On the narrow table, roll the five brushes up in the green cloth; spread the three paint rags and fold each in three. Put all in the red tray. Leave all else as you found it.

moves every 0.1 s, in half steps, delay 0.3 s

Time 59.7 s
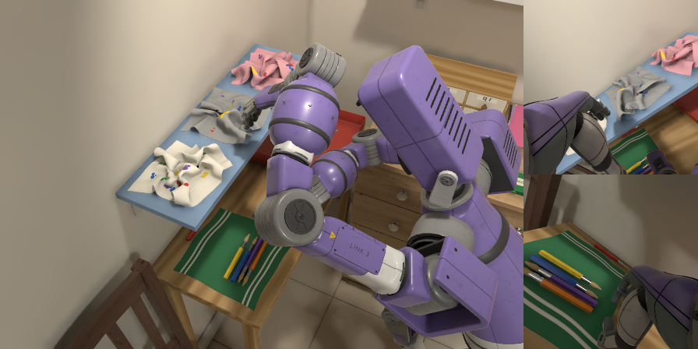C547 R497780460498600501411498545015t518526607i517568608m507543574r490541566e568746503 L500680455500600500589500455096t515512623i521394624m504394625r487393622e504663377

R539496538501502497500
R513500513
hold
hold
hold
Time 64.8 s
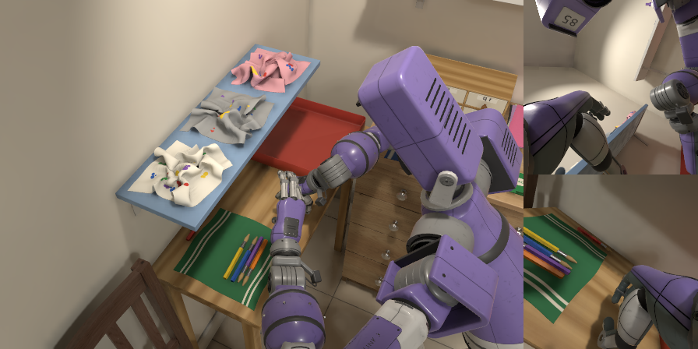C547 R512778474500600500411500546015t518526607i517568608m507543574r490541566e586743517 L503720435475540588466581453096t515512623i521394624m504394625r487393622e515699312

Re500498500 L490564521458496488500e474510529
L484568517455490487500
L479566515457484486500e471520537
L472560512459478485500e472526539
L464554509461470484500e473532540
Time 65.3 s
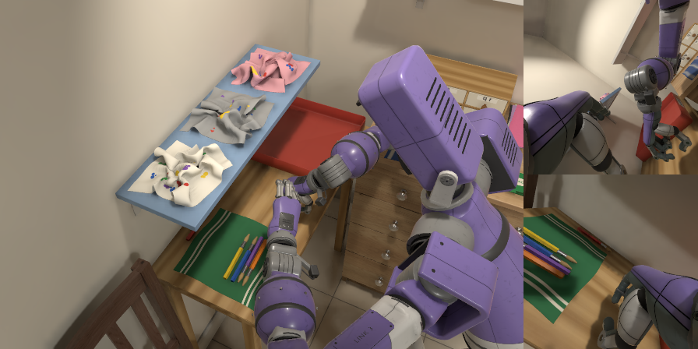C547 R512778474500600500411500546015t518526607i517568608m507543574r490541566e586743517 L503734439481565573472568432096t515512623i521394624m504394625r487393622e509700318

L461548506465462484500e476540541
L454542503470456484500e480544539
L452534497474450484500e483548538
L453528492481446485500e489552532
L455524487486442485500e494556532
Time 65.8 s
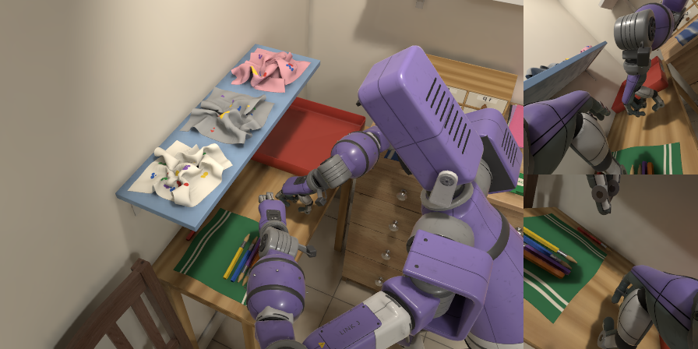C547 R512778474500600500411500546015t518526607i517568608m507543574r490541566e586743517 L494753442482592535501536407096t515512623i521394624m504394625r487393622e502708328

L459520480487442484500e498556532
L463520476490444485500e502554530
L468518471493446486500e505550524
L474516471494450487500e505544520
L481514471495456489500e506536517
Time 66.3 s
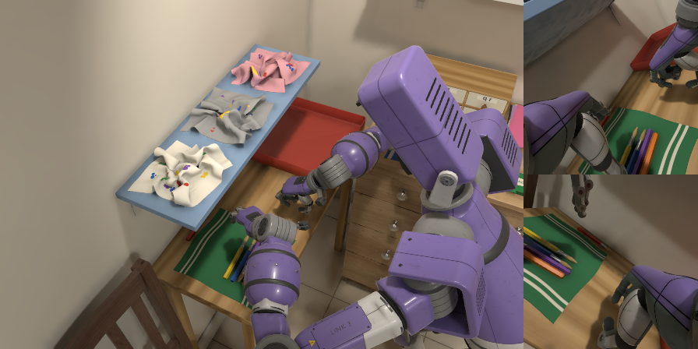C547 R512778474500600500411500546015t518526607i517568608m507543574r490541566e586743517 L482761438487599509553515416096t515512623i521394624m504394625r487393622e499723338

L485512474495464491500e508530512
L489510479498474492500e507522510
L495508487497482495500e504516504
L499504494
hold
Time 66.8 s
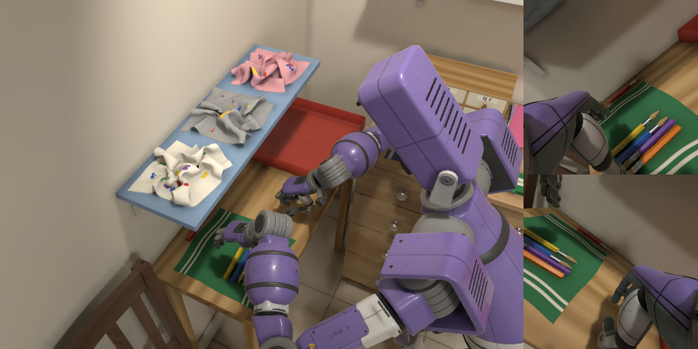C547 R512778474500600500411500546015t518526607i517568608m507543574r490541566e586743517 L475765430498600501585502447096t515512623i521394624m504394625r487393622e501734343

hold
L505530524
L512560546
L512568550
L512564541
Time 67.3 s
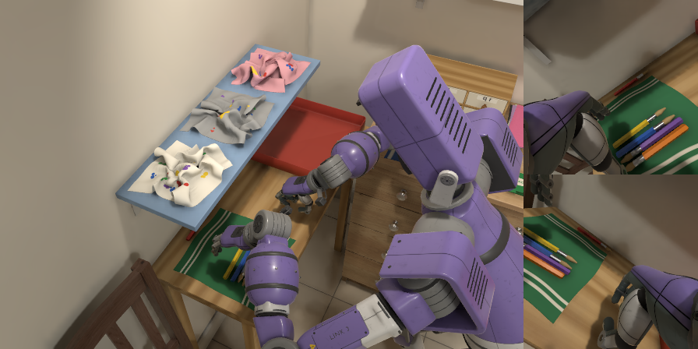C547 R512778474500600500411500546015t518526607i517568608m507543574r490541566e586743517 L475766428500600500589500454096t515512623i521394624m504394625r487393622e502736343

L507550523
L503534510
L502528504
L501524502
L501518502
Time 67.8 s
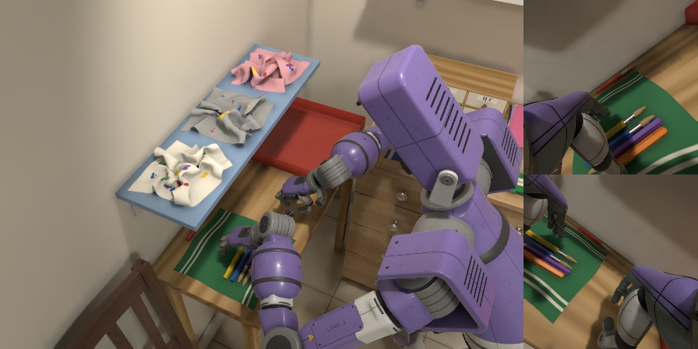C547 R512778474500600500411500546015t518526607i517568608m507543574r490541566e586743517 L477782439500600499589500454096t515512623i521394624m504394625r487393622e504745353

L503514501
hold
hold
hold
hold
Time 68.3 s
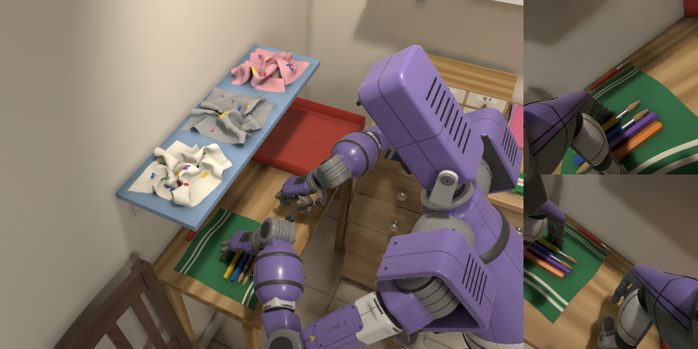C547 R512778474500600500411500546015t518526607i517568608m507543574r490541566e586743517 L478788440500600500589500454096t515512623i521394624m504394625r487393622e505747353

L502504499
L504504498
L507504496
L510504493m500502501
L510502493e498496492
L511502495m500504501e497496495
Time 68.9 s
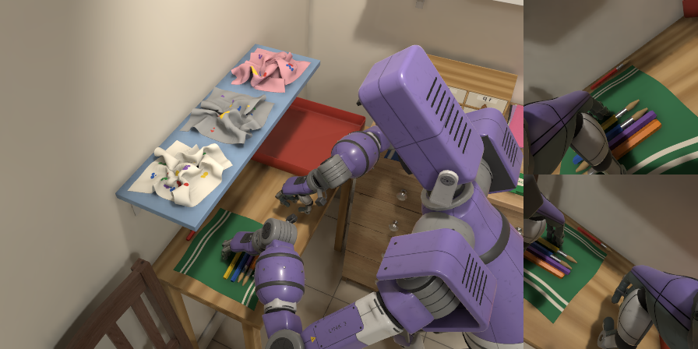C547 R512778474500600500411500546015t518526607i517568608m507543574r490541566e586743517 L478788439499600500589501454096t515512623i521394624m504392625r487393622e505748352

L511502495m500505501
L513502494
L513504494m500505501
L511504495
L510504493
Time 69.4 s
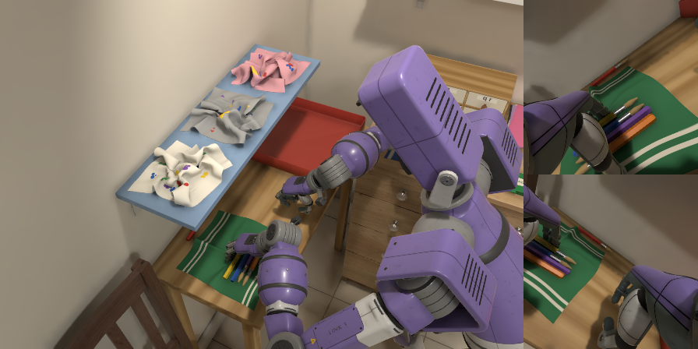C547 R512778474500600500411500546015t518526607i517568608m507543574r490541566e586743517 L481788438499600500589501454096t515512623i521394624m504392625r487393622e505747351

hold
Lm500505501
hold
hold
L502488499
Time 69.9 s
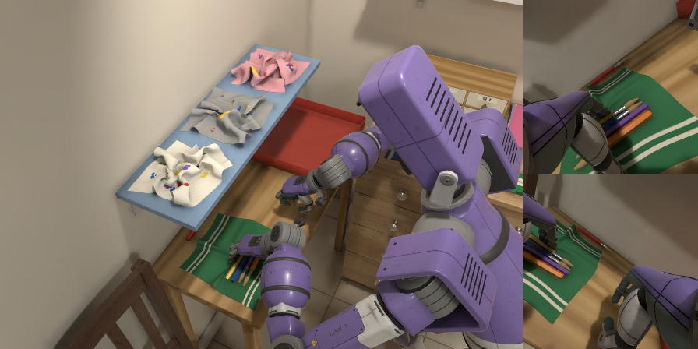C547 R512778474500600500411500546015t518526607i517568608m507543574r490541566e586743517 L483788437499600500589501454096t515512623i521394624m504393625r487393622e506748349

L500472500
L496464502m501500500
L494466505m500497500
L478476522m500497499
L462486539m500498499
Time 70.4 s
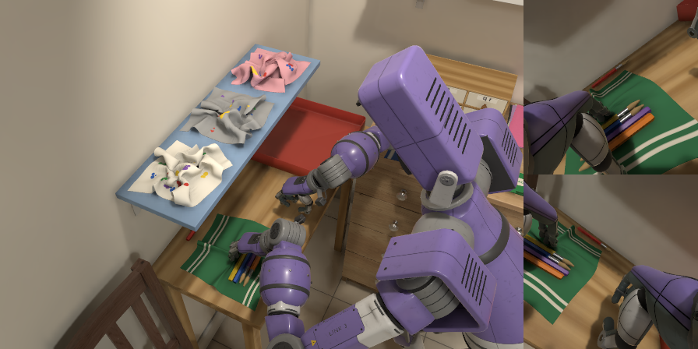C547 R512778474500600500411500546015t518526607i517568608m507543574r490541566e586743517 L483784437500600500589500454096t515512623i521394624m504397626r487393622e505747350

L448488553e481486552
L439490562m500499500e482482563
L434490569e487484572
L432492570e489484575
L434494569e493480575
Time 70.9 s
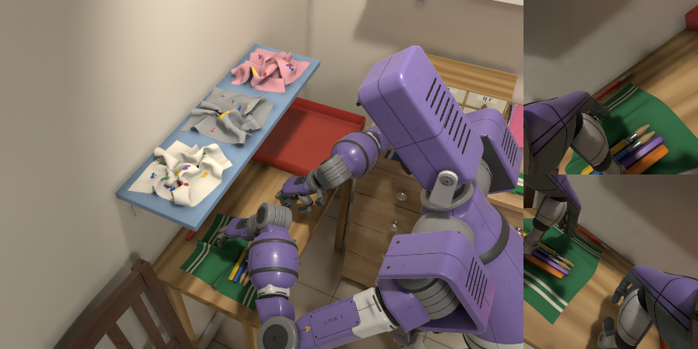C547 R512778474500600500411500546015t518526607i517568608m507543574r490541566e586743517 L474779446500600499589499454096t515512623i521394624m504394625r487393622e502744358

L437496565e498478575
L442510558
L451524549
L471520528
L491506509
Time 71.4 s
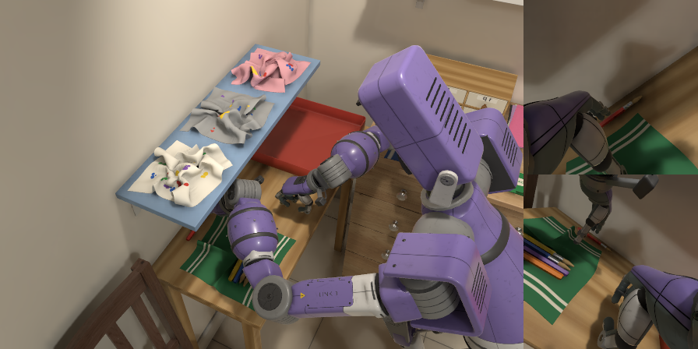C547 R512778474500600500411500546015t518526607i517568608m507543574r490541566e586743517 L458777463501600499589499454096t515512623i521394624m504393625r487393622e499738379

L498502501
hold
L500504500
L497516499499500498500
L496530500498500496500
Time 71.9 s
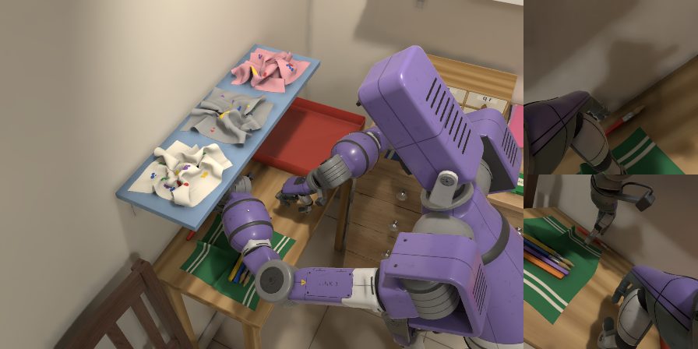C547 R512778474500600500411500546015t518526607i517568608m507543574r490541566e586743517 L451781470500600499589500454096t515512623i521394624m504393625r487393622e501737389

L498532501
L500524500
L504512498
L509504495
L512500492
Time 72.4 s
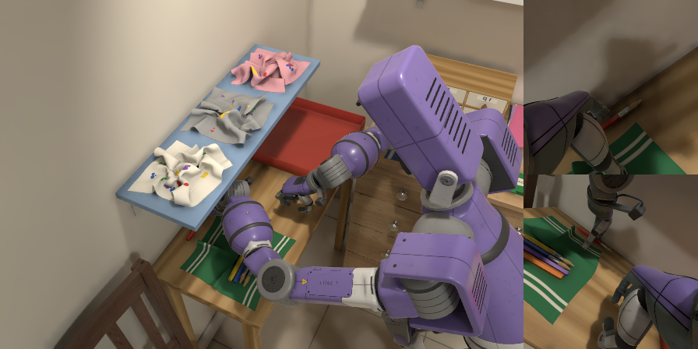C547 R512778474500600500411500546015t518526607i517568608m507543574r490541566e586743517 L451787470502600499589498454096t515512623i521394624m504393625r487393622e502738390

L513500491
L514500493
L515500495
L514500493
L510500493
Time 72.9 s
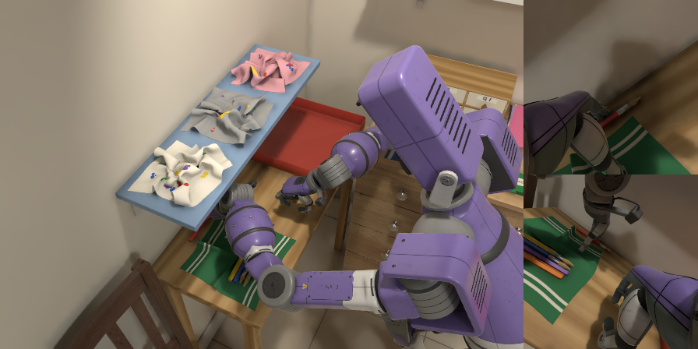C547 R512778474500600500411500546015t518526607i517568608m507543574r490541566e586743517 L453788468502600499589498454096t515512623i521394624m504393625r487393622e502740387

L503494496
L498486501
L496480502
L494480501
L496488500
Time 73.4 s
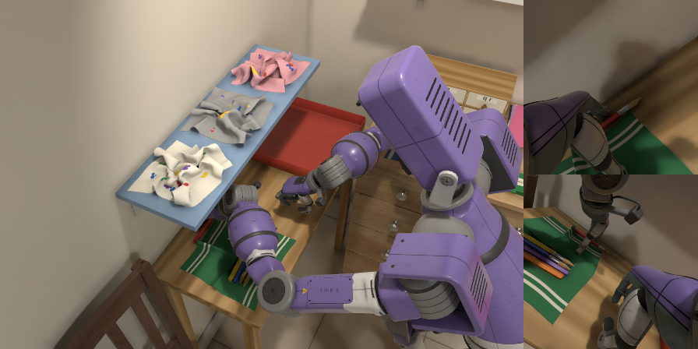C547 R512778474500600500411500546015t518526607i517568608m507543574r490541566e586743517 L456787467502600499589498454096t515512623i521394624m504393625r487393622e502742385

hold
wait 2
Li499500500m500507500r500502500
Li497500500m500533495r500520501
Li495500500m501555473r501552487
Lm502550457r502561457
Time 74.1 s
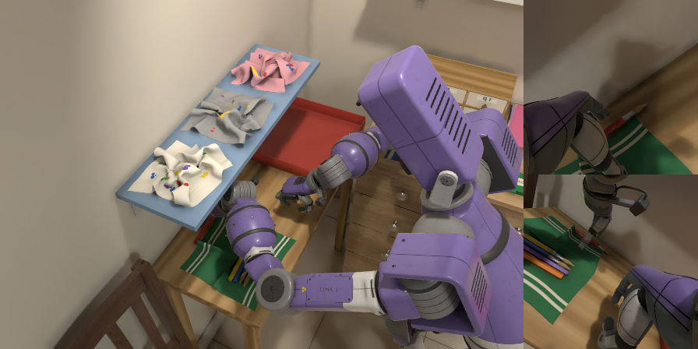C547 R512778474500600500411500546015t518526607i517568608m507543574r490541566e586743517 L455783467502600499589498454096t515512623i521394624m504393625r487393622e501740385

Li497500500m502526462r502539448
Lm501507480r502512463
Lm500502493r501502488
Lm500500494r500500495
Lt500497501i500507502m500500496
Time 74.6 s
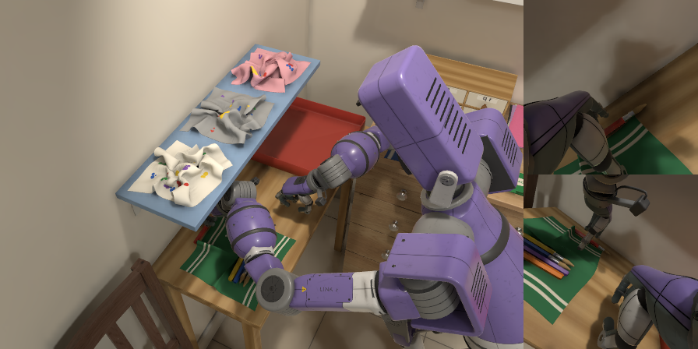C547 R512778474500600500411500546015t518526607i517568608m507543574r490541566e586743517 L455783467502600499589498454072t515512623i516396624m506455585r489459582e501740385

Lt500492502i500513502
Lt500489501i500515498
Lt500488500i500511494
Lt500491497i500510487
Lt500491492i501511485
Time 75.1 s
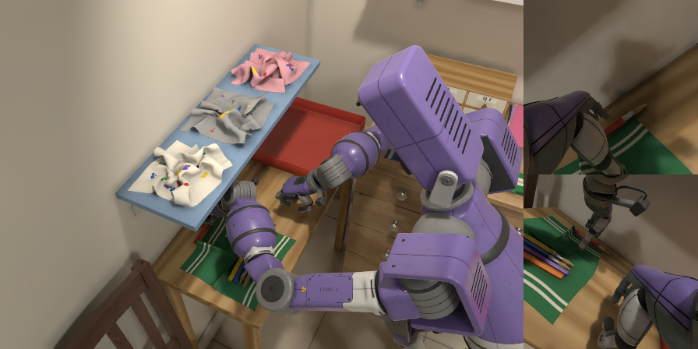C547 R512778474500600500411500546015t518526607i517568608m507543574r490541566e586743517 L455783467502600499589498454065t515509624i515402626m506456575r490460566e501740385

Lt500488485i501510489
Lt500490485i501510495
Lt501489490
Lt501489496i501505500
Lt501490499i500504500
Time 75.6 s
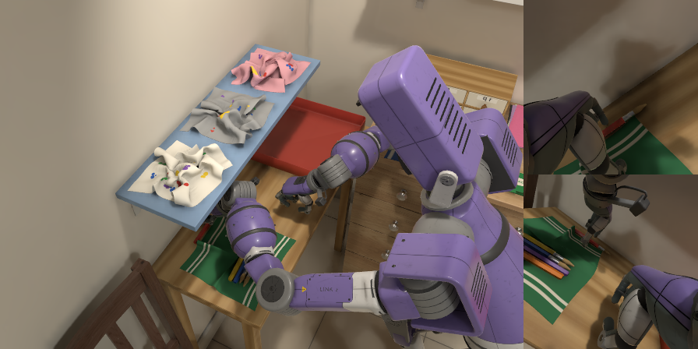C547 R512778474500600500411500546015t518526607i517568608m507543574r490541566e586743517 L455783467502600499589498454035t516490616i516424609m506456575r490460566e501740385

Lt500498499i500503500
Lt500501500
Lt500499500i500501500
Lt500497500
Lt500499499i500503499m500500499r500500499
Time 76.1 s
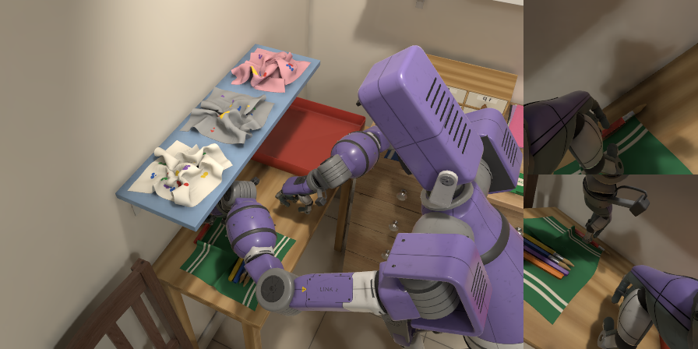C547 R512778474500600500411500546015t518526607i517568608m507543574r490541566e586743517 L455783467502600499589498454016t517475606i517432608m506457575r490460566e501740385

Lt501495498i501507497m500500497r500500497
Lt500499500i500501500m500499500r501500500
Li500498501m500500501r500500501
Lt500501501
hold
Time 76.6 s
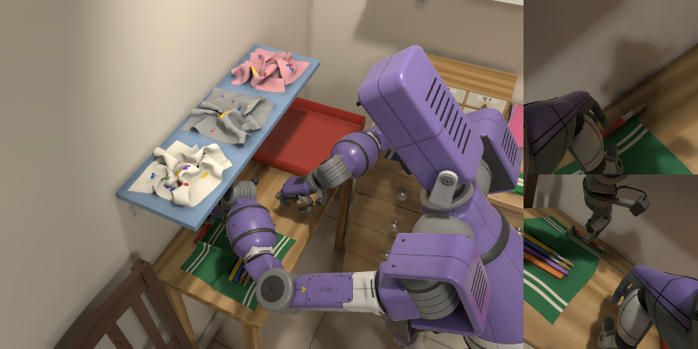C547 R512778474500600500411500546015t518526607i517568608m507543574r490541566e586743517 L455783467502600499589498454012t517473606i518436607m506457573r490460565e501740385

L496502500
L479510504501500502500e498492505
L462518505
L459520507502500504500
L467522505
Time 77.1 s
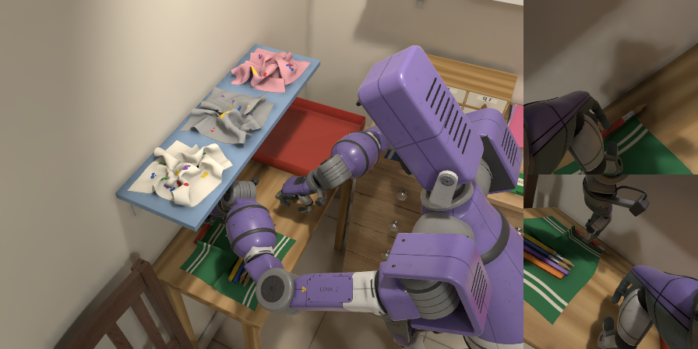C547 R512778474500600500411500546015t518526607i517568608m507543574r490541566e586743517 L455784467502600499589498454012t517473606i518434608m506457574r490460566e501740385

L481520503502500504500
L491520500
L498520501
L501518502
L500512500
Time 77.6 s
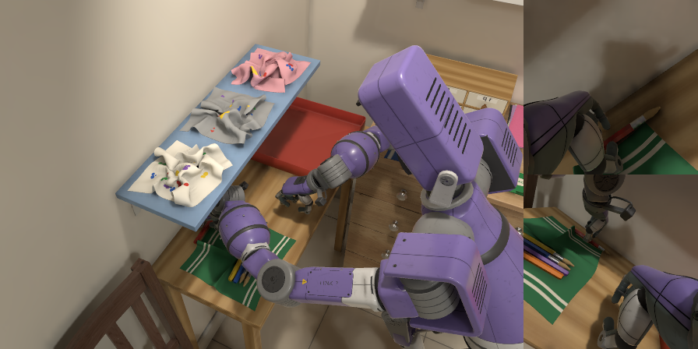C547 R512778474500600500411500546015t518526607i517568608m507543574r490541566e586743517 L446789469499600500589501454012t517473606i518434608m506457574r490460566e502739390

L500504500
hold
hold
Lt501498500i500503500
Lt500495500i500505500
hold
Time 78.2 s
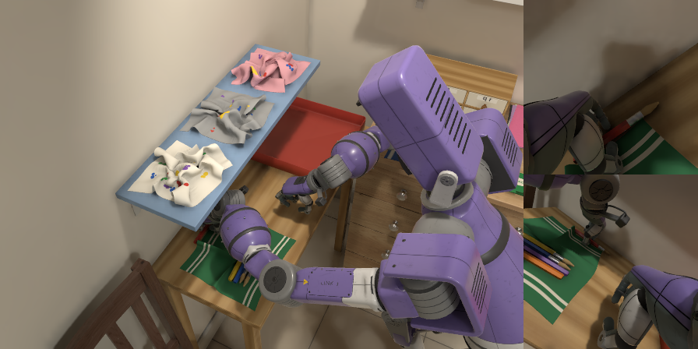C547 R512778474500600500411500546015t518526607i517568608m507543574r490541566e586743517 L446793469499600500589501454012t517473606i518434608m506457574r490460566e503740390

Lt500497500i500505500
Lt500498500i500505500
Lt500498500i500505500
Lt500500501i500501500
Lt501499499i501503498r500500499
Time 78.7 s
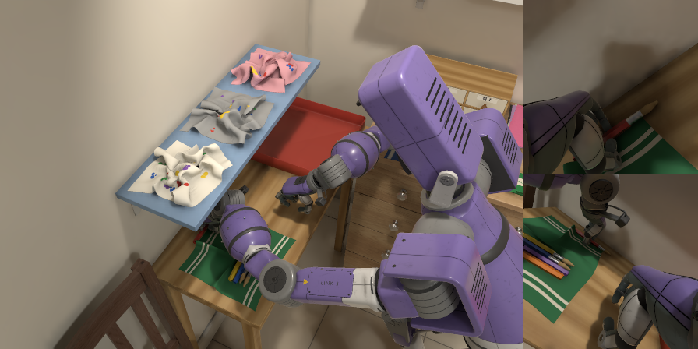C547 R512778474500600500411500546015t518526607i517568608m507543574r490541566e586743517 L446793469499600500589501454005t517468606i518440608m506457574r490460566e503740390

Lt501496498i501505497m500500497r500500497
Li501505498
Lm500500497r500500497
Lm500500497r500500497
Lm500500497
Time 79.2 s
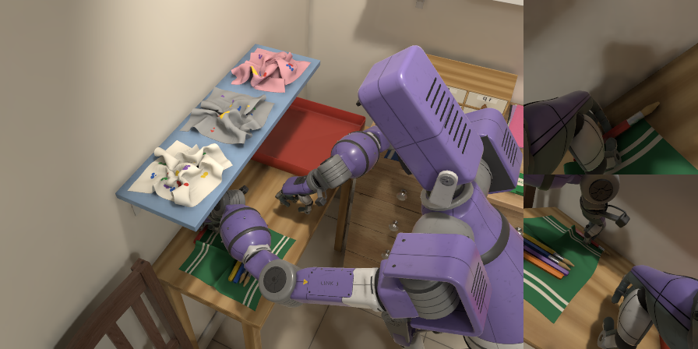C547 R512778474500600500411500546015t518526607i517568608m507543574r490541566e586743517 L446793469499600500589501454003t518467606i519442607m506457572r490460564e503740390

L500500500i501505498m500500497r500499497
L500494500
L500486500m500500497r500499498
L502480499
L502480499
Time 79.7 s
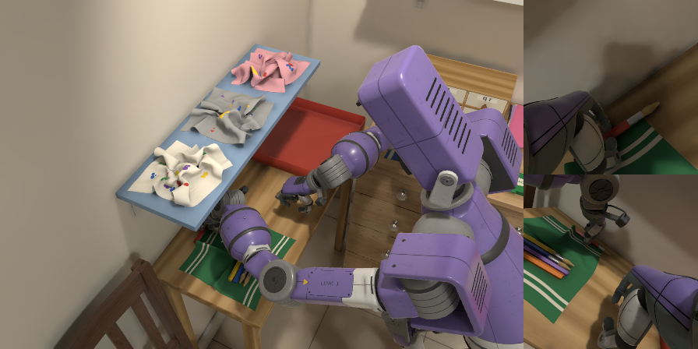C547 R512778474500600500411500546015t518526607i517568608m507543574r490541566e586743517 L446792469499600500589501454002t518466606i519442608m506457568r490459560e503740390

L502482499m500499499r500499499
L502482499
L502480499
L502480499
hold
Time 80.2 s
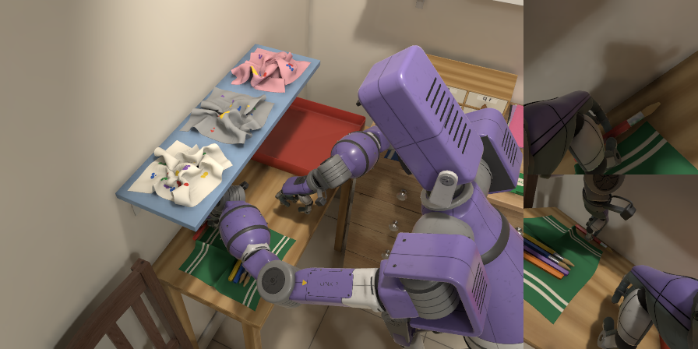C547 R512778474500600500411500546015t518526607i517568608m507543574r490541566e586743517 L446788469499600500589501454002t518466606i519442608m506456565r490458558e502739389

L500496500
hold
hold
L515490481
L533484459
L545490444499498498500e492512426
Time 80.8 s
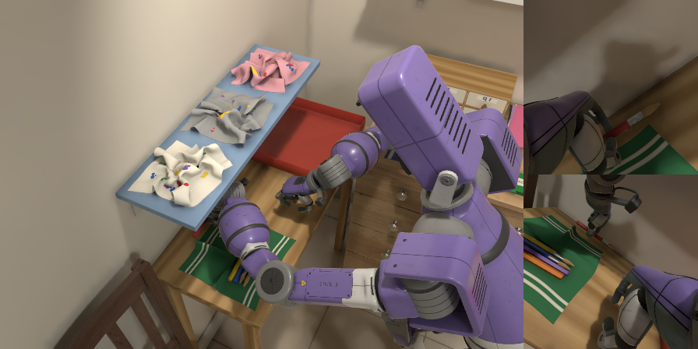C547 R512778474500600500411500546015t518526607i517568608m507543574r490541566e586743517 L446784468499600500589501454003t518466606i519442608m506456564r490457557e501738388

L554498439
L561502438499498498500
L563502435
L562502433499498498500
L559502439499496498500
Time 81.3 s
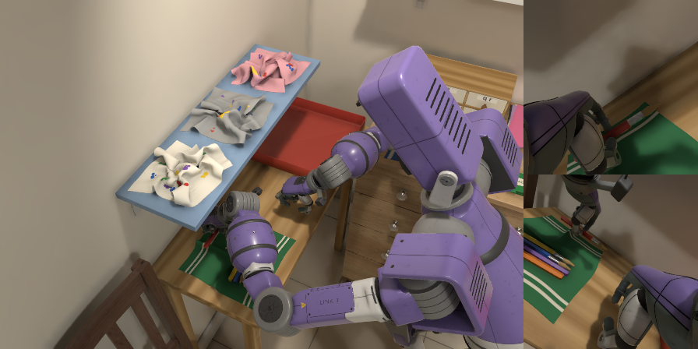C547 R512778474500600500411500546015t518526607i517568608m507543574r490541566e586743517 L456782457499600500589501455003t518466606i519442608m506456564r490457557e500741374

L553504446e510502444
L545504455499498498500
L531508469
L514514484
L507520492499500498500
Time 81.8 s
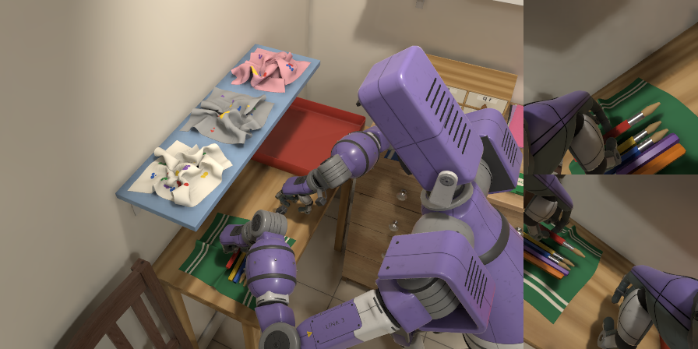C547 R512778474500600500411500546015t518526607i517568608m507543574r490541566e586743517 L473782440499600500590501457003t518466606i519442608m506456564r490457557e503744355

L506522495
L504522496
L504522496
L504514498
hold
